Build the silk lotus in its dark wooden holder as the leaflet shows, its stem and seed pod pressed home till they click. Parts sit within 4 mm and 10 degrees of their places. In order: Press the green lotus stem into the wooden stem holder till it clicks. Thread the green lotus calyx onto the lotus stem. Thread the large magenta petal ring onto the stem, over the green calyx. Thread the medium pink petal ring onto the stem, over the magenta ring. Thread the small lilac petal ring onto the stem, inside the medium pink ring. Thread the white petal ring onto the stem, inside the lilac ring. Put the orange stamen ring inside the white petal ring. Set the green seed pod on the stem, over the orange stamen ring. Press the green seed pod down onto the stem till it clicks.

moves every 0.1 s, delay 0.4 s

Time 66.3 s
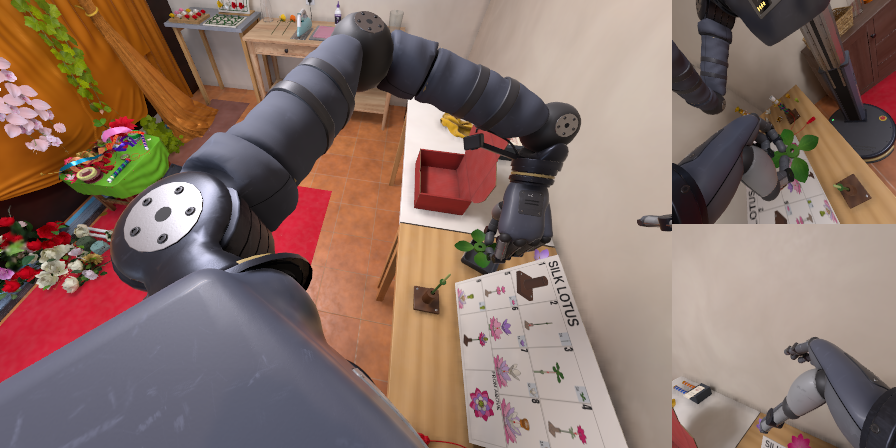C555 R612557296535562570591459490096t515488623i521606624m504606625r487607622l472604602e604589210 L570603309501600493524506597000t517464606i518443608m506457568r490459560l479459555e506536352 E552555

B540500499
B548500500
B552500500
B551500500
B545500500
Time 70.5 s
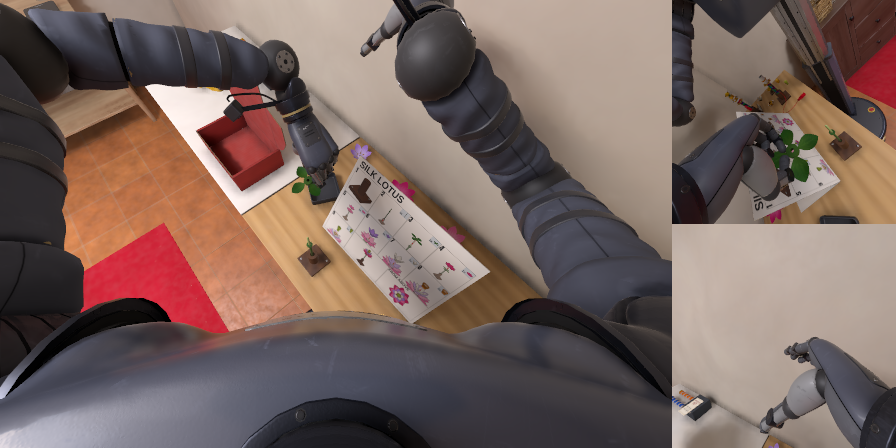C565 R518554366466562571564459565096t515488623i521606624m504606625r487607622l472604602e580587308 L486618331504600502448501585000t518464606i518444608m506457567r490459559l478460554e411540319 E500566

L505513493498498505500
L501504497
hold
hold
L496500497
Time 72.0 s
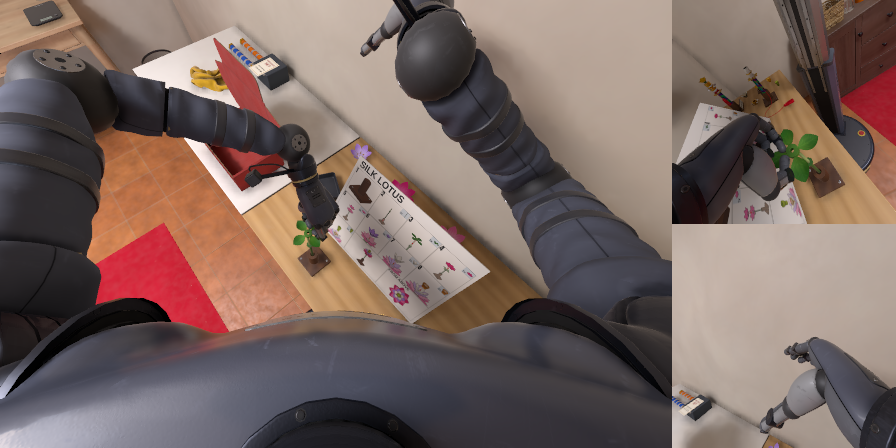C565 R518554366466562571564459565096t515488623i521606624m504606625r487607622l472604602e581587308 L482643311490599488439503579000t518464606i518444608m506457567r490459559l478460554e413552320 E500566

L500500500
L500501500
L501503500
L501504500
L500505500
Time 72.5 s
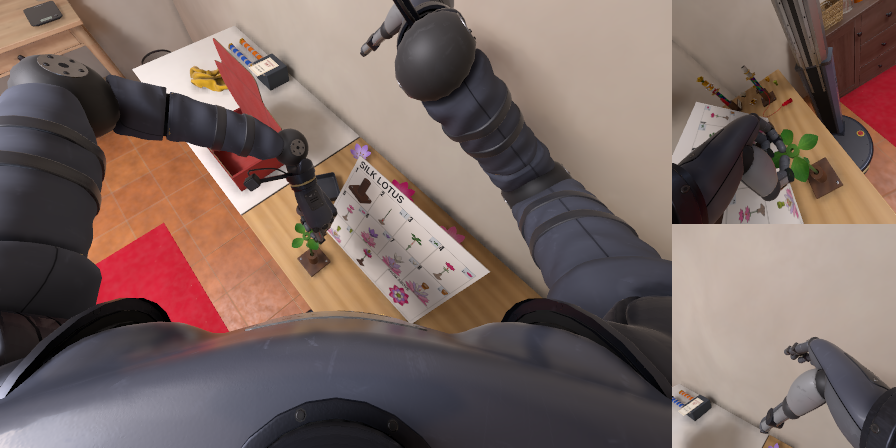C565 R518554366466562571564459565096t515488623i521606624m504606625r487607622l472604602e580587308 L481644310490599488439503579000t518464606i518444608m506457567r490459559l478460554e413553319 E500566

L499506500
L500504499
L500502499
L500501500
hold
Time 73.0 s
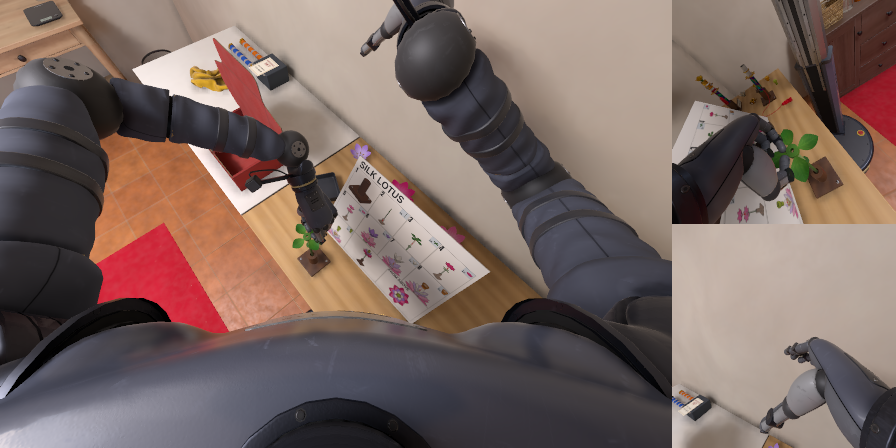C565 R518554366466562571564459565096t515488623i521606624m504606625r487607622l472604602e580587308 L482646310490599488439503579000t518464606i518444608m506457567r490459559l478460554e413554319 E500566

hold
L500502500
L500505500
L500508500
L500511500e505504501
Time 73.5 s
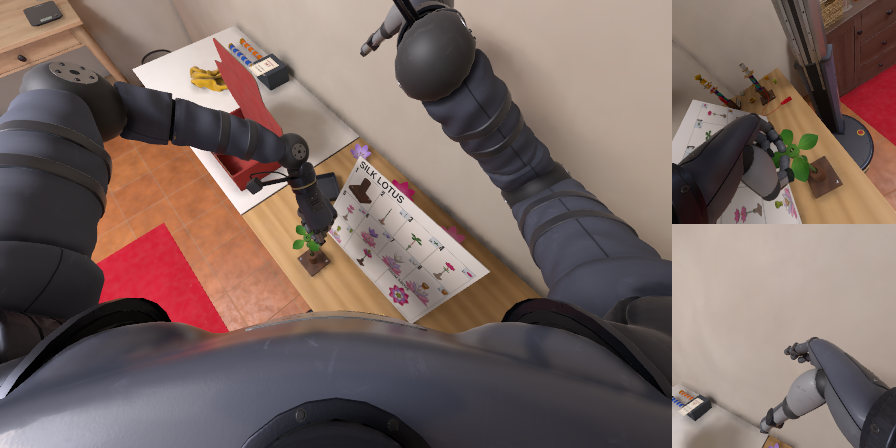C565 R518554366466562571564459565096t515488623i521606624m504606625r487607622l472604602e580587308 L481648310490599488439503579000t518464606i518444608m506457567r490459559l478460554e414555319 E500566

L500513499
L500514500
L500514500
L500512500
L500509500
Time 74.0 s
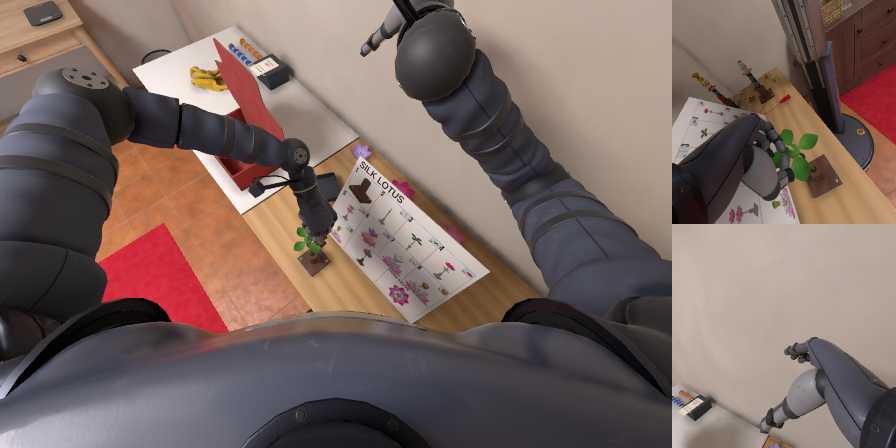C565 R518554366466562571564459565096t515488623i521606624m504606625r487607622l472604602e580587308 L482652310490599488439503579000t518464606i518444608m506457567r490459559l478460554e415557320 E500566

L500506500
hold
hold
hold
Lt500498499i501502498
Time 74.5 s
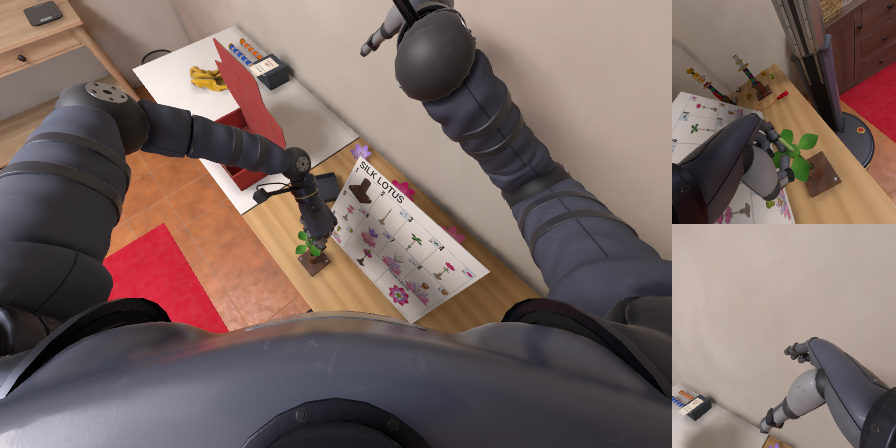C565 R518554366466562571564459565096t515488623i521606624m504606625r487607622l472604602e580587308 L482658310490599488439503579000t518464606i518444608m506457567r490459559l478460554e417562319 E500566

Lt500504501i500496499m500500502r500500502l500500502
Lt499509501i499490499m500502504r500501505l500500503
Lt499511501i498488500m500500506r500501503l500500503
Lt499508500i498490500m500499506r500500502
Li499496500r500500502l500500502
Lt500501500
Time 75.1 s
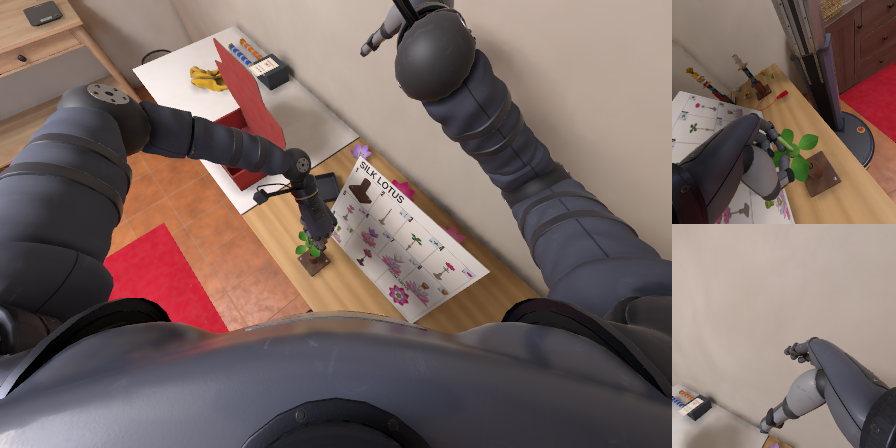C565 R518554366466562571564459565096t515488623i521606624m504606625r487607622l472604602e580587308 L482659310490599488439503579002t518466606i519441608m506457568r490459561l478460555e417562319 E500566

Li500501500r500500502
L501499500l501501501
L503498502
L506492504
L508484505
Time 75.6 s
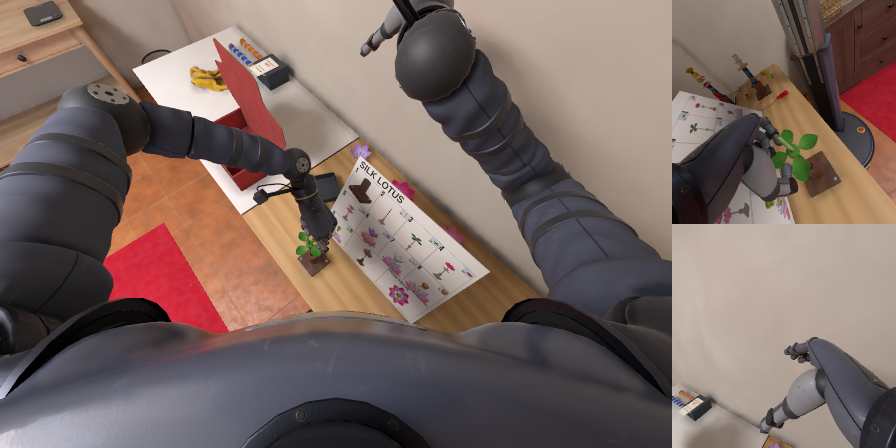C565 R518554366466562571564459565096t515488623i521606624m504606625r487607622l472604602e580587308 L482659310490599488439503579017t517475607i517430608m506456575r490460565l478460558e417562319 E500566

L510475507
L514469511
L515470511
L513476509500500501500
L508486506
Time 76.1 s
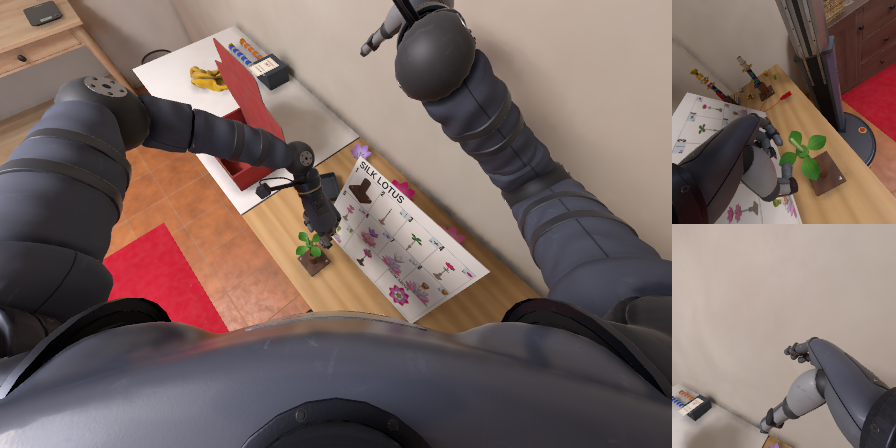C565 R518554366466562571564459565096t515488623i521606624m504606625r487607622l472604602e580587308 L484653312490599488439503579017t517475607i517431608m506456575r490460566l479461559e418560320 E500566

L503494503
hold
hold
hold
Rm500499500
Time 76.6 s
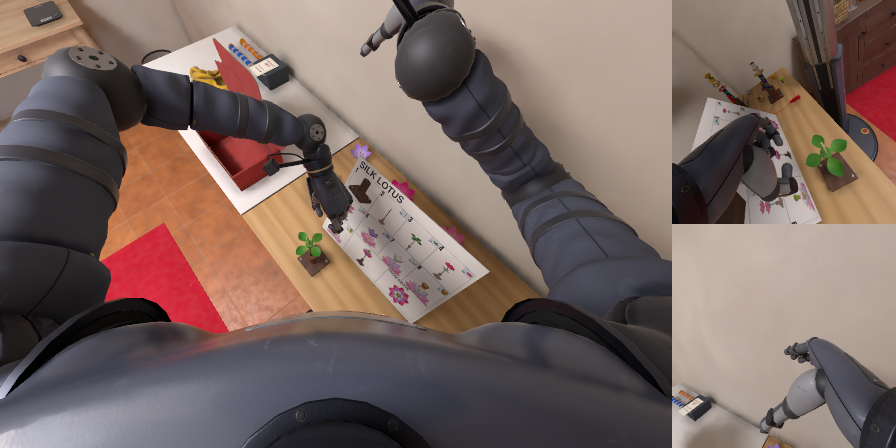C565 R518554366466562571564459565096t515488623i521606624m504606625r487607622l472604602e580587308 L490641317489599488439503579017t517475607i517431608m506456575r490460566l479461559e422553322 E500566

Ri498500500m500485500r500492501l500499501
Ri496500500m500453485r500462496l502480507
Ri495500500m501446465r502438471l505448498
Rm502461454r502449450l507439471
Ri498500500m502484466r503477452l505461452
Rl502488465
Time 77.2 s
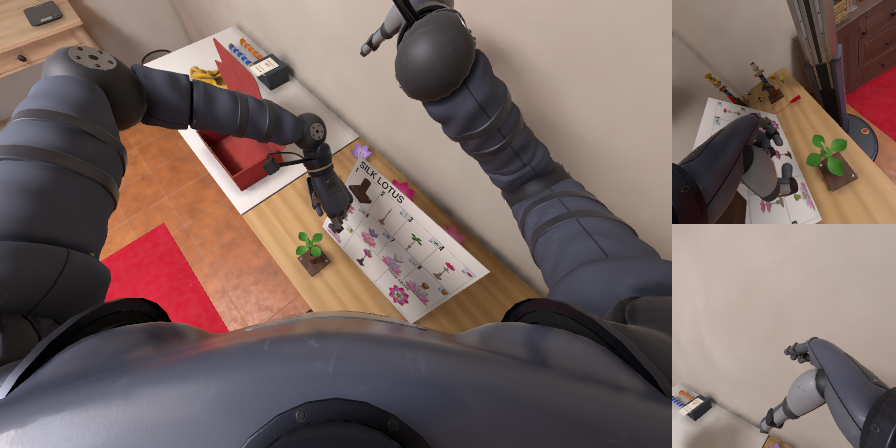C565 R518554366466562571564459565096t515488623i521606624m504602625r488605622l472604602e580587308 L490641317489599488439503579017t517475607i517431608m506456575r490460566l479461559e422553322 E500566

Rr500500492l500501484
Rr500500498l501500497
R499504499l501500498 L498498500500499499500
R498511498501501499500 L493494501500497499500
R497523496501503497500 L484487504501492498500
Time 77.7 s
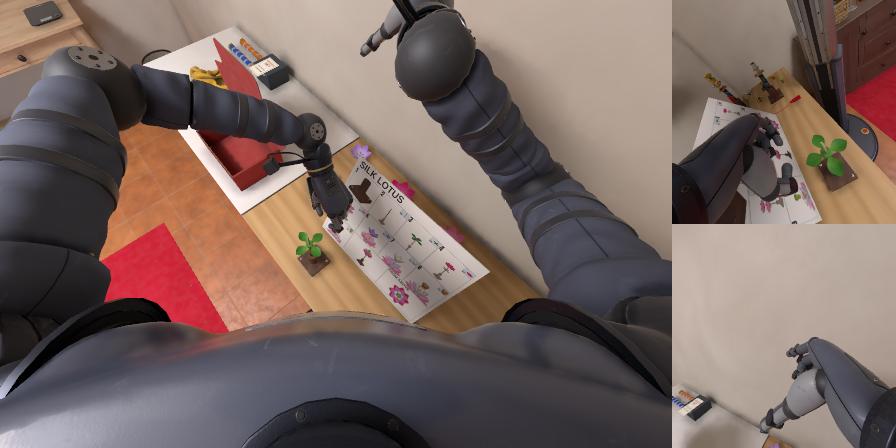C565 R518554366466562571564459565072t515488623i515605624m506544576r490540568l479538565e580587308 L490641317489599488439503579017t517475607i517431608m506456575r490460566l479461559e422553322 E500566

R495538494502504495500 L474480505501487497500
R493547492502505494500l500501499e503520484 L467475506501484496500
R492551492502505494500e502519484 L464473507500483495500
R493552492503505494500e500520482 L464472507500482495500
R495553493503505494500e498519482 L465472507501482495500
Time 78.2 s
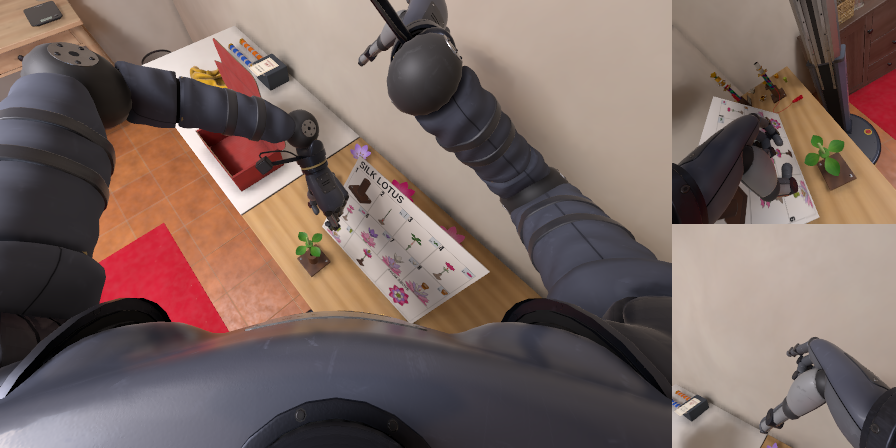C565 R518559365469562572564457564072t515488623i515606624m506543575r490540566l479538561e580590305 L487638318491599488435503576017t517475607i517431608m506456575r490460566l479461559e416550320 E500566

R499550496501504496500e500516483 L466472507501482496500
R505546501e506512483 L466472507500482496500
R513541509498500502500e515506484 L465473507500482496500
R521536516496498506500e523500484 L465473507500482495500
R528531521495495509500e530494484 L466472508500482495500
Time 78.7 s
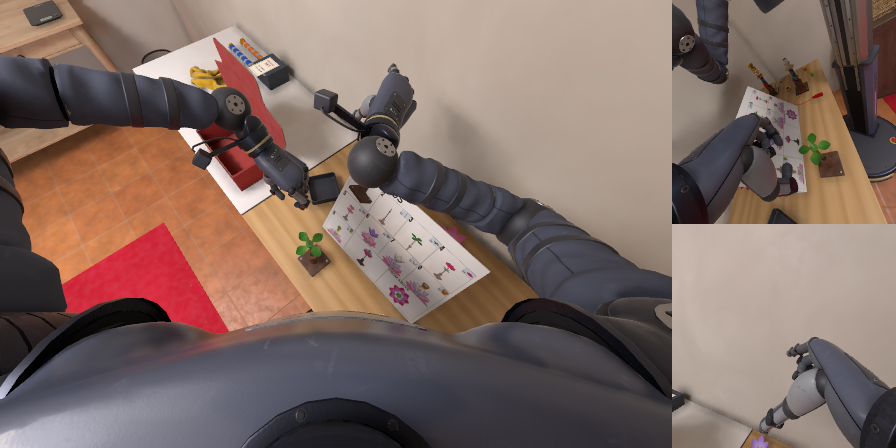C565 R515587362483561578564447555072t515488623i515606624m506543575r490540566l479539560e581601296 L469623322504599489414509550017t517475607i517431608m506456575r490460566l479461559e388541306 E500566

R533529525494493511500e536489484 L466472507501483496500
R534529524492492511500e536485485 L466473507501483496500
R532532519491490508500e532483486 L466473507500482496500
R529535513491489504500e528484487 L466473507500482496500
R525539506490488500500e523485490 L465473507501482496500
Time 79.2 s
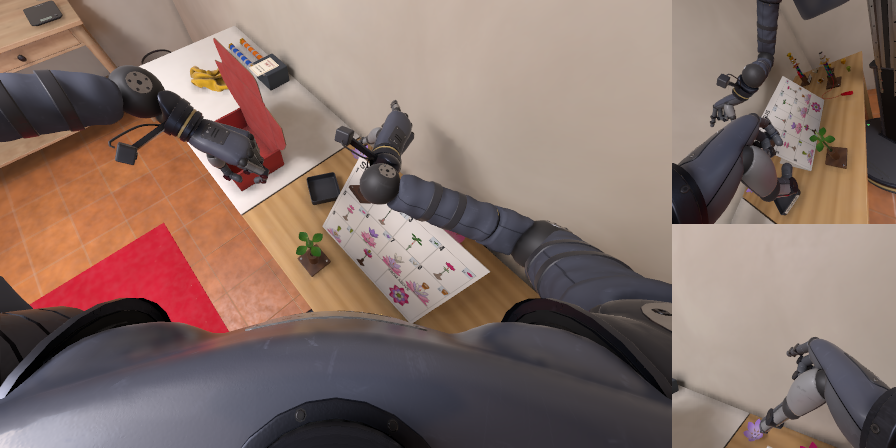C565 R523610368478563574566454559072t515488623i515606624m506543575r490540566l479539560e591603287 L450608326517598494403518517017t517475607i517431608m506456575r490460566l479461559e369538283 E500566

R521543500490487497500e518487492 L465473507501482495500
R519545497490486495500e513488495 L466472506500483495500
R517547495490486494500e509490498 L467473506500483496500
R517547494490486493500e505492502 L467474507501483496500
R517548494489487493500e502492507 L473479506501486497500
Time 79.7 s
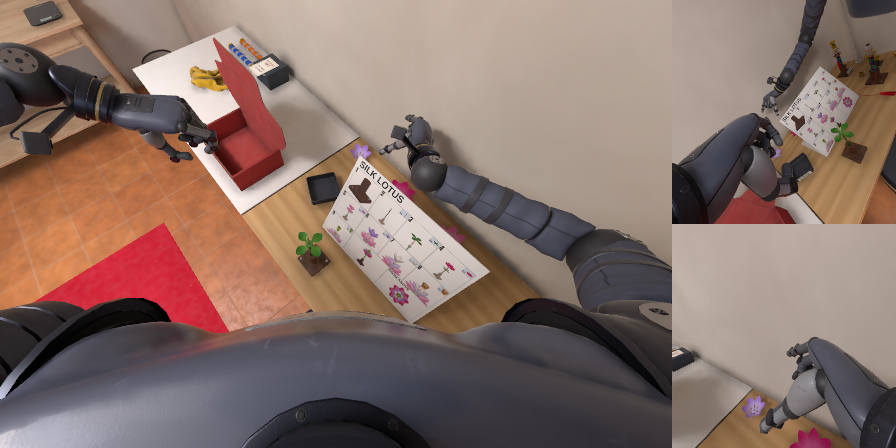C565 R538629376458571557558473577072t515488623i515606624m506543575r490540566l479539560e607595279 L431592331525597503405526484017t517475607i517431608m506456575r490460566l479461559e360540259 E500566

R517548495489488493500e498493512 L482486504500490498500
R515549496489490494500e492496516 L490492503500495499500
R513549498489495494500e486500519 L496497502
R510541500491499494500
R506529500493501495500 L500500500500500500500
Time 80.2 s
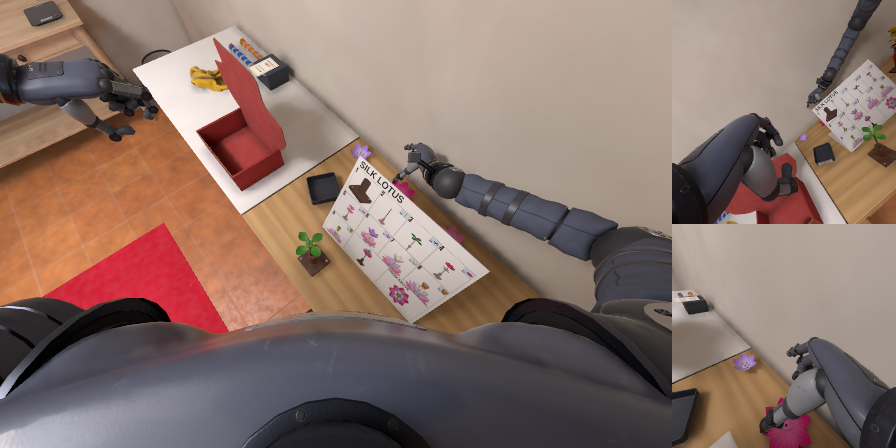C565 R548656372455584530533484593072t515488623i515606624m506543575r490540566l479539560e611590280 L413578335531594514417534456017t517475607i517431608m506456575r490460566l479461559e358546244 E500566

R503516500496501497500
R501506499
hold
hold
R500500500
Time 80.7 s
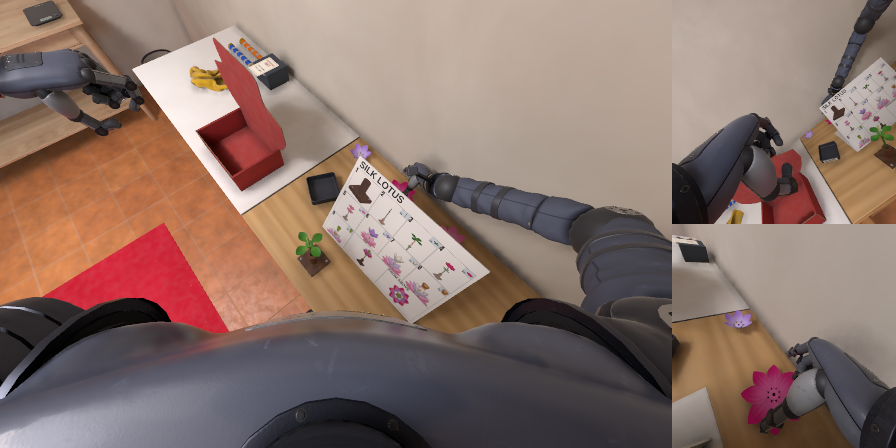C565 R555680370463592510523499597072t515488623i515606624m506543575r490540566l479539560e605590288 L410576335531594515419534452017t517475607i517431608m506456575r490460566l479461559e358547242 E500566

hold
hold
R500503500
R500506500
R500510500
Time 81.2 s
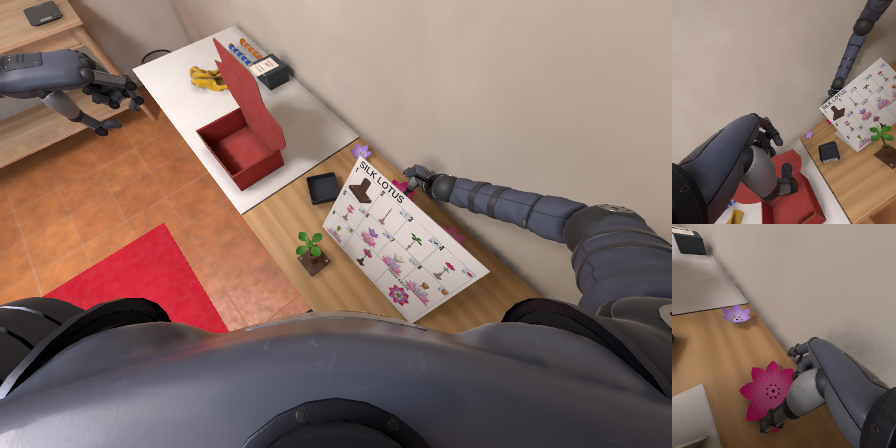C565 R555682370464593509524500597072t515488623i515606624m506543575r490540566l479539560e604590288 L410576335531594515419535452017t517475607i517431608m506456575r490460566l479461559e358547243 E500566

R500515500
R499517500
R499517500
R500518500
R500516500
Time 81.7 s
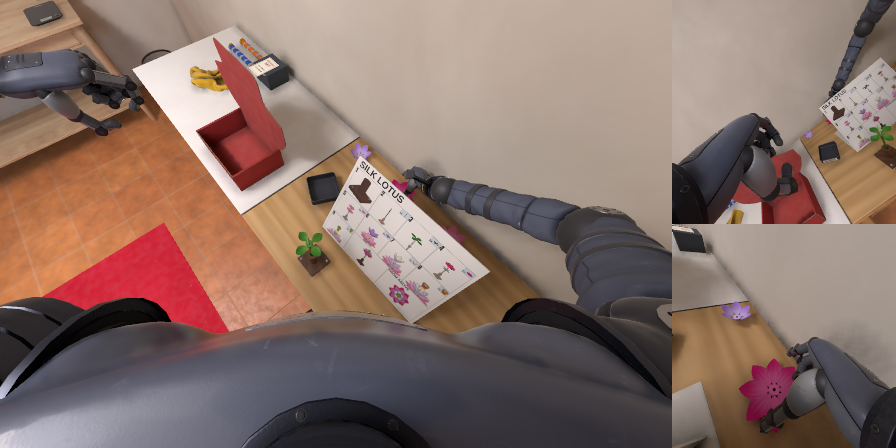C565 R555685371464593509524500597072t515488623i515606624m506543575r490540566l479539560e602592289 L410576335531594515419535452017t517475607i517431608m506456575r490460566l479461559e358547243 E500566

R500511500
R501507500
hold
R500501500
hold
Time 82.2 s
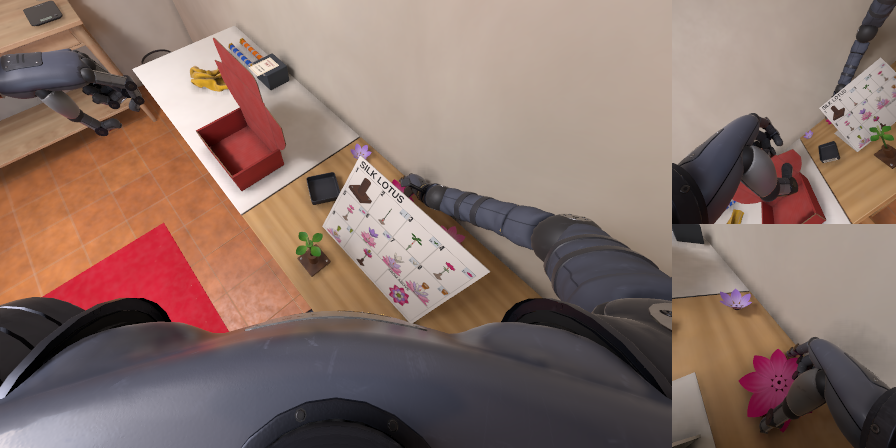C565 R555695370463593509524500597072t515488623i515606624m506543575r490540566l479539560e596598288 L410576335531594515419535452017t517475607i517431608m506456575r490460566l479461559e358547243 E500566

hold
Rt500504501i500496501
Rt500505501
Ri500494501
Rt500504501i500495501
Rt500505501i500495501m500500498r500500499l500500498
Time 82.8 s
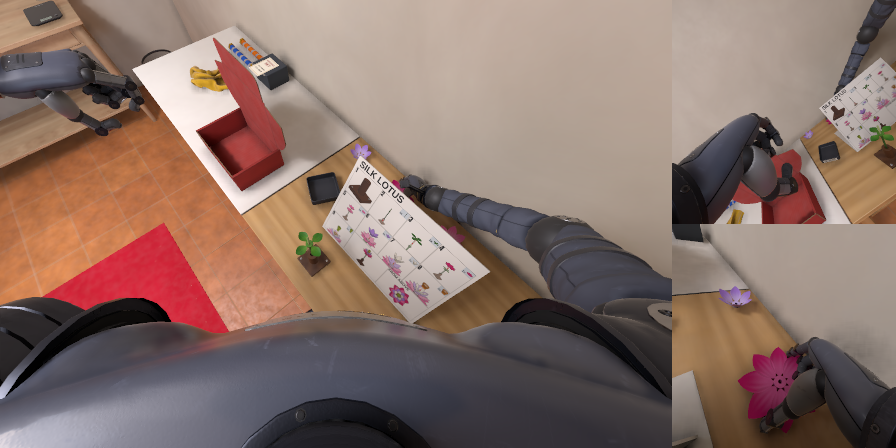C565 R555696371464593509524500597072t515488623i515605624m506543575r490540566l479539560e594600288 L410576335531594515419535452017t517475607i517431608m506456575r490460566l479461559e358547243 E500566

R500498500m500500497r500500498
R500496500m500500497r500500497l500500498
R500492500m500500498
R500488500
R500482500e512485505
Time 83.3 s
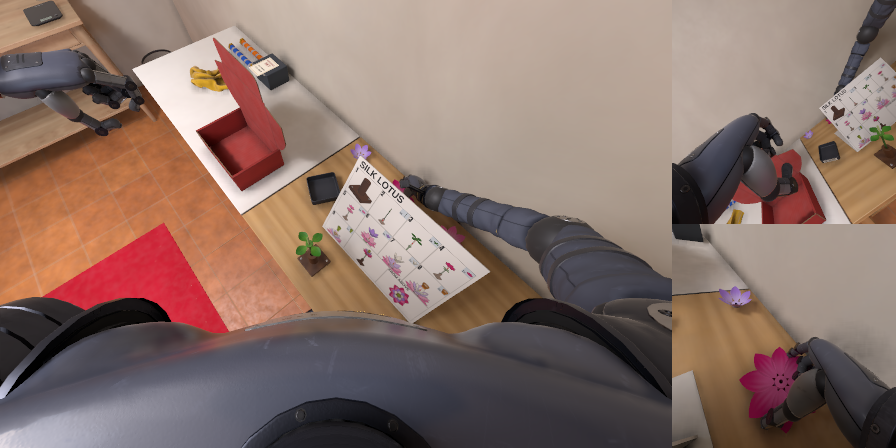C565 R555696371464593509524500597065t515492624i515600625m506543574r490540565l479539559e594600288 L410576335531594515419535452017t517475607i517431608m506456575r490460566l479461559e358547243 E500566

R500479500e514482505
R500482500499500500500e511487502
R500489499e508493500
R500494500e504496501
hold
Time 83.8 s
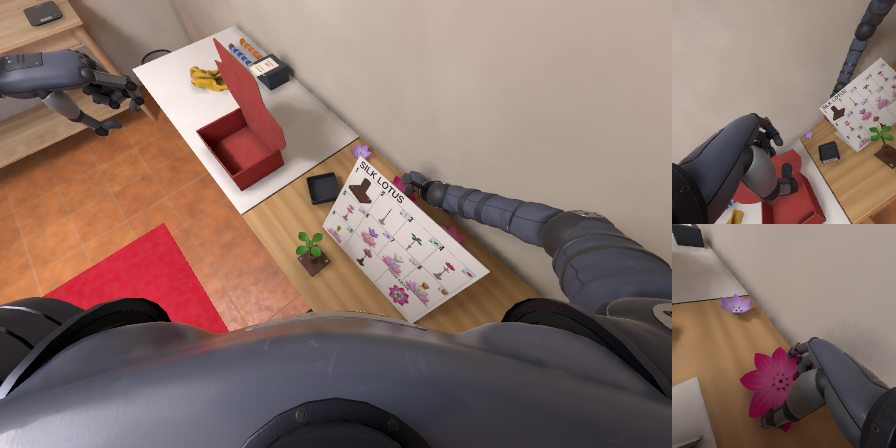C565 R555689371464593509524499597065t515492624i515600625m506543571r490540563l479539557e598596289 L410576335531594515419535452017t517475607i517431608m506456575r490460566l479461559e358547243 E500566

hold
hold
R498493500501500501500
R496483499501501502500
R493471497501502503500
R490459496501502505500
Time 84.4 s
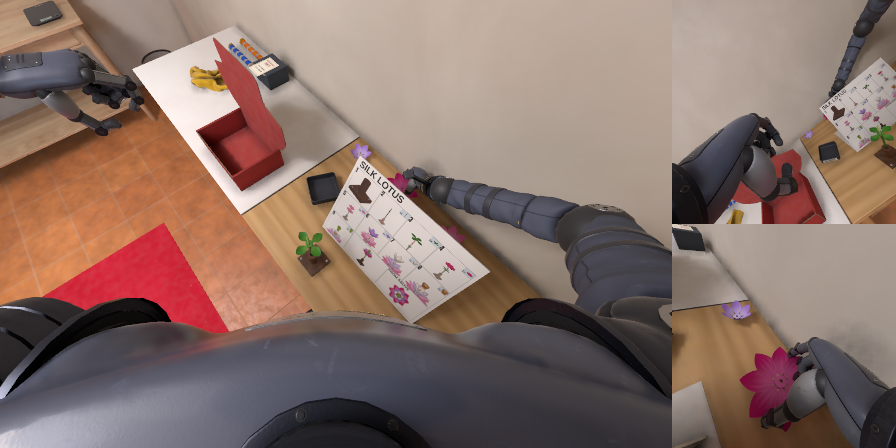C565 R555685371464593508524500597065t515492624i515600625m506543571r490540563l479539557e602592289 L410576335531594515419535452017t517475607i517431608m506456575r490460566l479461559e358547243 E500566

R488452495502503506500
R487451495502503506500e518480495
R488451494501502505500
R489450495501501504500
R492450494501501503500
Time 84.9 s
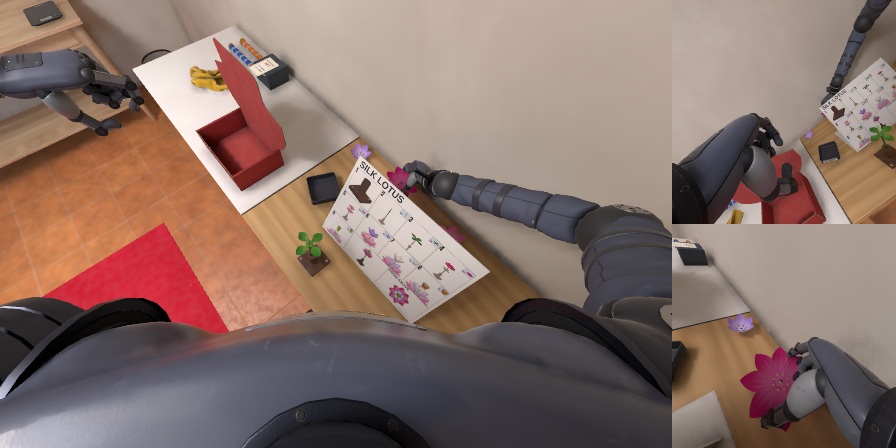C565 R551672370459591511526500597065t515492624i515600625m506543571r490540563l479539557e608587287 L410576335531594515419535452017t517475607i517431608m506456575r490460566l479461559e358547243 E500566

R496451491501500501500
R501450490501498498500e515473494
R504450489501496496500e515470494
R505453487501495495500e514472492
R503458485500493495500
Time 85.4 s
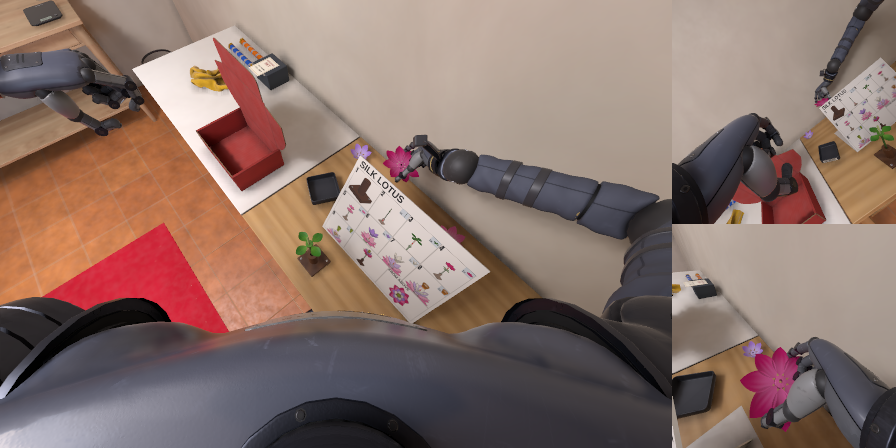C565 R545644367453587516530499595065t515492624i515600625m506543571r490540563l479539557e617576284 L410576335531594515419535452017t517475607i517431608m506456575r490460566l479461559e358547243 E500566

R497467483500491495500
R489476481501490497500
R480486479501488500500
R473496477500487501500
R466505475499485502500
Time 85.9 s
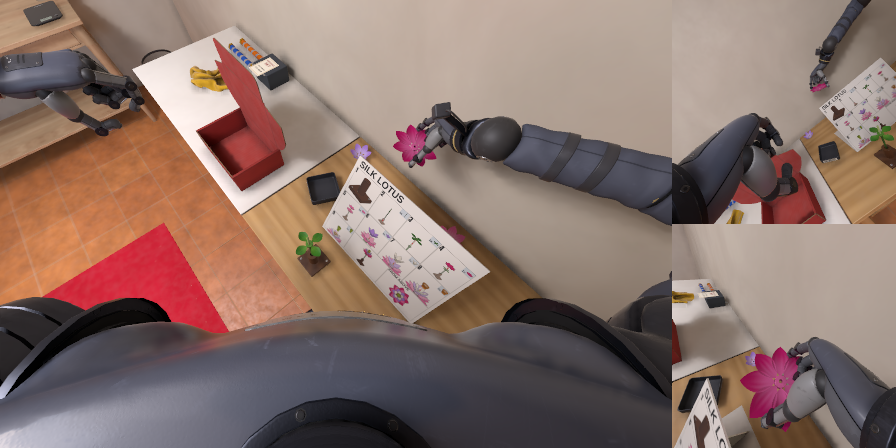C565 R547618360458590514523495597065t515492624i515600625m506543571r490540563l479539557e625562279 L410576335531594515419535452017t517475607i517431608m506456575r490460566l479461559e358547243 E500566

R461511473499484504500
R459513472500484505500e491510511
R459514473500484504500
R460515473500484503500
R460517473499485501500
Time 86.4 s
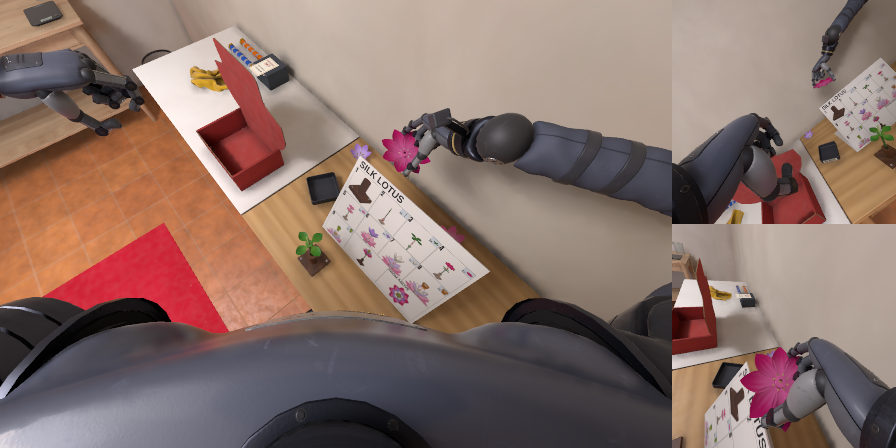C565 R535612347457590505499494600065t515492624i515600625m506543571r490540563l479539557e625560279 L410576335531594515419535452017t517475607i517431608m506456575r490460566l479461559e358547243 E500566

R462521474500487497500
R466527475501489493500
R469531476502491489500e470522523
R473530479502492487500e467520523
R480523485502495490500e473515517
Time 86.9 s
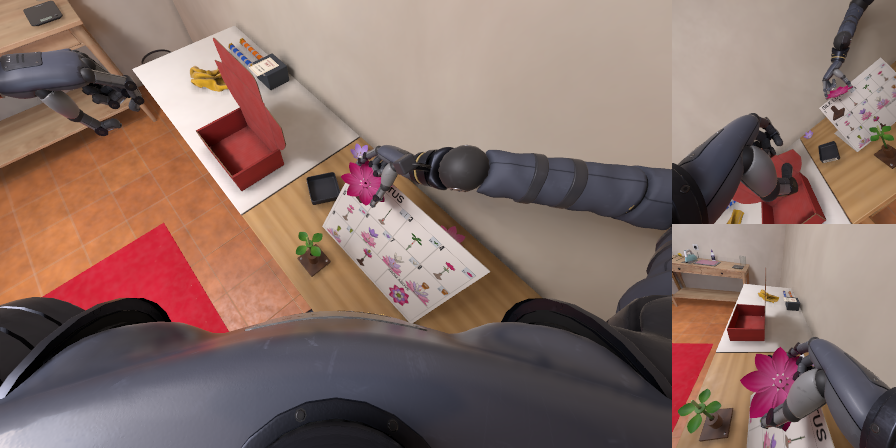C565 R512620331452587490470494595065t515492624i515600625m506543571r490540563l479539557e618568287 L410576335531594515419535452017t517475607i517431608m506456575r490460566l479461559e358547243 E500566

R488515490502497494500
R495507495501498497500
hold
hold
hold
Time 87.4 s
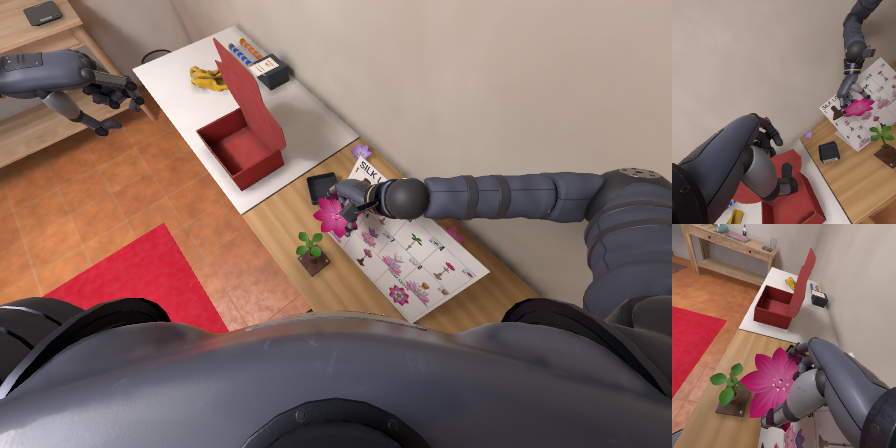C565 R497636319471595487454498589065t515492624i515600625m506543571r490540563l479539557e603580298 L410576335531594515419535452017t517475607i517431608m506456575r490460566l479461559e358547243 E500566

hold
L500500500
R498500499
R494500497
R487501493
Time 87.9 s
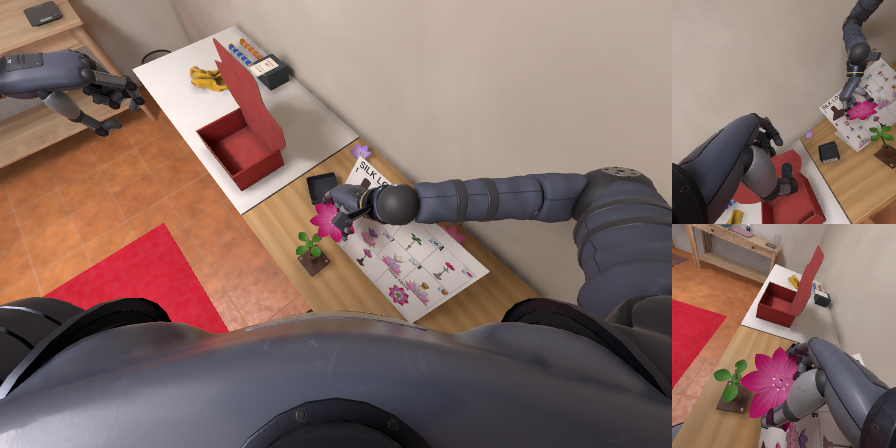C565 R495637318474596487452499588065t515492624i515600625m506543571r490540563l479539557e600581299 L410576335531594515419535452017t517475607i517431608m506456575r490460566l479461559e358547243 E500566

R478501488500500499500
R473501485
R470501484501500499500
R474503486e472513507
R483506490
